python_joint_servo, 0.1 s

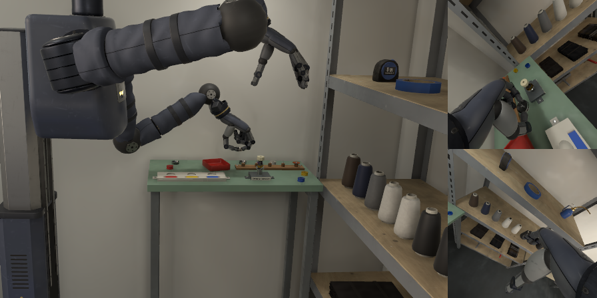R joints 105 17 -80 103 -110 97 -97, 509 14 379, 0 0 -100, 100 0 0, 96, tips 15 -12 123, 21 106 124, 4 106 125, -13 107 122, -28 104 102. L joints 0 26 26 113 35 -85 -9, 458 436 89, 1 0 -100, -100 -3 -1, 13, tips 17 -26 107, 17 -65 108, 6 -44 69, -10 -40 61, -22 -40 56. Torso joints 787. Base. Camera 300 -1188 511, 6 97 -25, 100 -6 4
right.servo_j([1.832, 0.304, -1.401, 1.806, -1.917, 1.700, -1.693])
right.gripper.move(0.096)
right.move_thumb(0.015, -0.012, 0.123)
right.move_index(0.021, 0.106, 0.124)
right.move_middle(0.004, 0.106, 0.125)
right.move_ring(-0.013, 0.107, 0.122)
right.move_little(-0.028, 0.104, 0.102)
left.servo_j([-0.002, 0.459, 0.449, 1.973, 0.603, -1.482, -0.160])
left.gripper.move(0.013)
left.move_thumb(0.017, -0.026, 0.107)
left.move_index(0.017, -0.065, 0.108)
left.move_middle(0.006, -0.044, 0.069)
left.move_ring(-0.010, -0.040, 0.061)
left.move_little(-0.022, -0.040, 0.056)
torso.move(0.787)
base.move(0.000, 0.000, 0.000)

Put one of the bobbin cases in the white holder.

right.servo_j([1.832, 0.305, -1.401, 1.808, -1.918, 1.699, -1.693])
left.servo_j([-0.156, 0.378, 0.518, 2.135, 0.563, -1.488, -0.104])
left.gripper.move(0.011)
left.move_thumb(0.017, -0.027, 0.106)
left.move_index(0.018, -0.062, 0.107)
left.move_little(-0.021, -0.040, 0.057)
base.move(0.000, 0.000, 0.001)
